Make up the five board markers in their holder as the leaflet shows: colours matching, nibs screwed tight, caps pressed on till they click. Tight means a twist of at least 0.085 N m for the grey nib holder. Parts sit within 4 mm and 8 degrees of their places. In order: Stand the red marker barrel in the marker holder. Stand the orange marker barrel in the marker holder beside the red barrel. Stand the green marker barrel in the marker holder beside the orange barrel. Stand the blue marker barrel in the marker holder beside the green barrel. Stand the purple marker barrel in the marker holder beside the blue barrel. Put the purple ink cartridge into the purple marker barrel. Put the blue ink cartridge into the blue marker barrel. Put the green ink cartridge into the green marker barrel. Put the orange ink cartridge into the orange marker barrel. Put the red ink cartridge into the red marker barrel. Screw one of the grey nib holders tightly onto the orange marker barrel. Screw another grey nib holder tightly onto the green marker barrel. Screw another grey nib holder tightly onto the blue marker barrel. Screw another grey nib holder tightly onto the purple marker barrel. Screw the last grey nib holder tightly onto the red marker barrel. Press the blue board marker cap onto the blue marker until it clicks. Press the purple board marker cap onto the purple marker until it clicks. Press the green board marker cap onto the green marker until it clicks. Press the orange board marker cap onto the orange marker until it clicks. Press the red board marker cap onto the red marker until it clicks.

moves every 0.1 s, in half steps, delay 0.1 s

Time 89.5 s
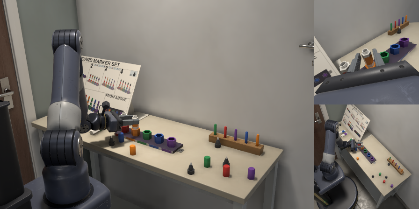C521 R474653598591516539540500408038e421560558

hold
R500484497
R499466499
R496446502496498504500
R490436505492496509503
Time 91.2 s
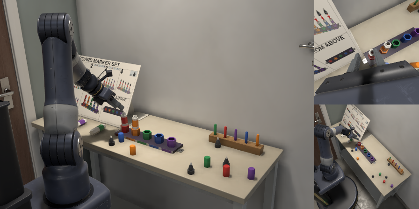C521 R454643610555576534563489423041e422543525

R464512516476488530500
R464512516476488530500
R464510516479488529500
R464510516479488529500
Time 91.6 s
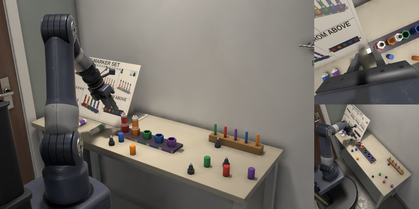C521 R447646614535591523571490431041e423544529

R465508514477488528500
R465510514477488528500
R464516513479488527500
R467524513479488527500
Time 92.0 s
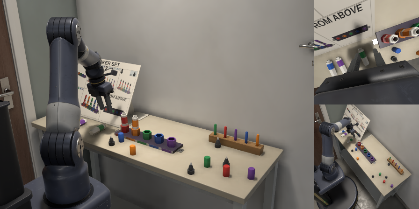C521 R439648618514599509579495439041e425547537

R472540510481492524500
R479554508487494518500
R489550503493496510500
R497538500
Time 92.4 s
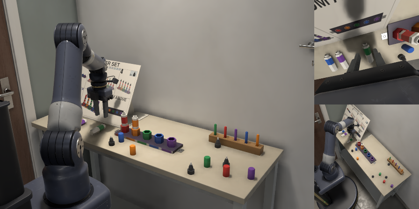C521 R433658620499600497583499444041e427554548

R500518497
hold
hold
hold
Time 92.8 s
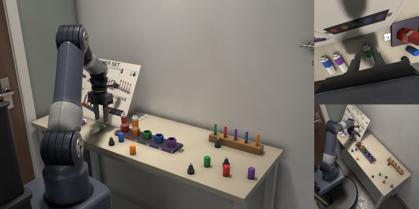C521 R433662620498600497583500444041e427556551

hold
R501510499
R501524499
R503532497
R501534499
R500532497
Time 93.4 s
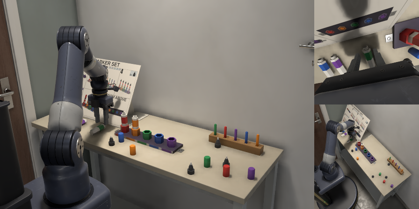C521 R433666620498600497583500444041e427557553

R500526497
R500514497
hold
hold
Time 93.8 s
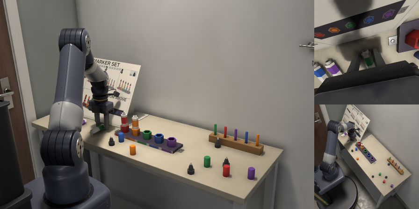C521 R433672620498600497583500444041e428559556

R501498499500500500460
hold
hold
hold
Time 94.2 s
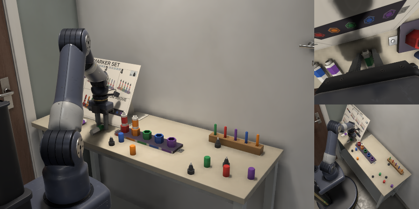C521 R433672620498600497583500444030e428559556

hold
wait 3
R500480497
R503462497
R508440494504500496500
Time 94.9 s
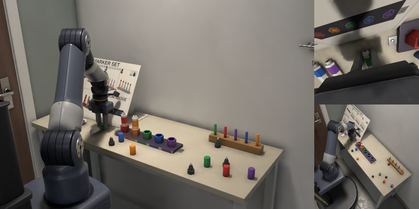C521 R433671620498600497583500444027e428559555

R517426491509502490500
R527432482515506481500
R540446477520510475500
R544458475521512473500
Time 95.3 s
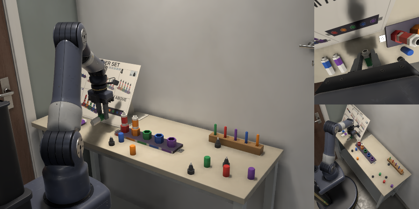C521 R437657618506600504582497442027e426552545

R546464476523512472500
R546466476523510472500
R546466476524510470500
R545464474524510470500
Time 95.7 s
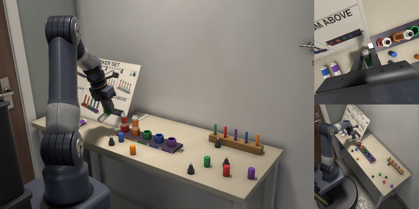C521 R446649614527594519575492435027e424545532

R545464474524510470500
R544464475523512472500
R544462475521512471500
R544462475521510471500
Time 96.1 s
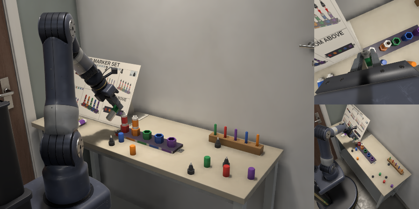C521 R456641608548582532568489427027e423542522

R544462475524510470500
R545460474524512470500
R544460472524512470500
R544462472524512470500
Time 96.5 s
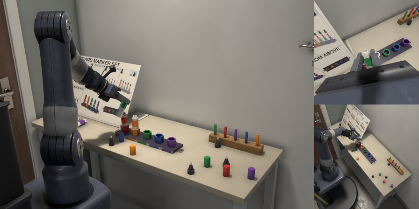C521 R465633603566563540559488420027e422540515

R542462471524512470500
R542466471524510470500
R542472471524510470500
R541482472524512470500
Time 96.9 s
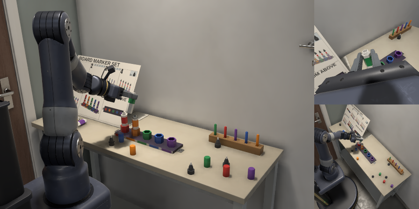C521 R475625597581540543550491414027e423540513

R540494471523512472500
R535518473521510473500
R530540476519508476500
R522564485513506482500
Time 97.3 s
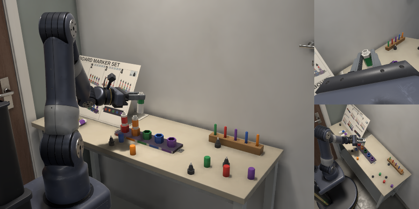C521 R483625591590515541542497409027e425542524

R514578491508504488500
R507566495505502494500
R503544497
R501522496
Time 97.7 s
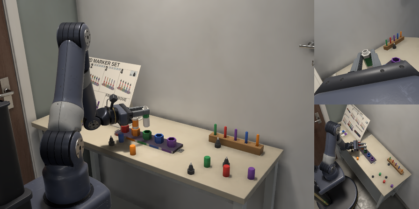C521 R486640589592503539539500408027e430554549

hold
hold
hold
hold
R500508500499498504500
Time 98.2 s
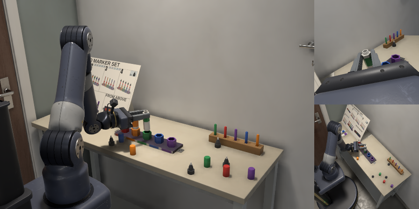C521 R486642589592503539539500408027e430556552

R501518501
R503526500
R501532499499500501500
R500534500
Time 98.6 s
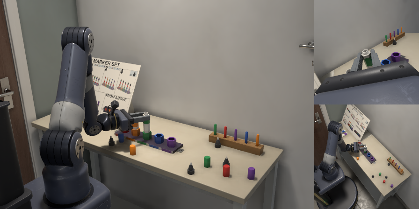C521 R487646589592505540540500408027e431558555

R500530500
R499518499
hold
hold
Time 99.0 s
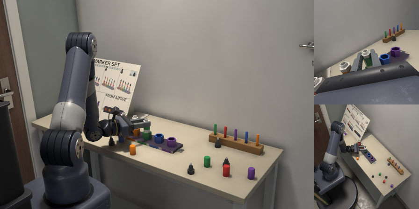C521 R487652589592506539540500408027e432564561

R500500500501498501511
hold
hold
hold
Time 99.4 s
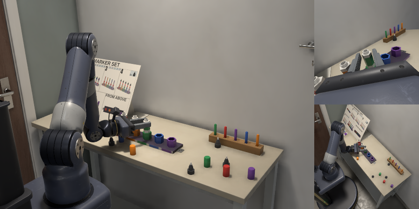C521 R487652589591506540540500408038e432564561

hold
hold
R500482497
R500462497
R493444502497500503500
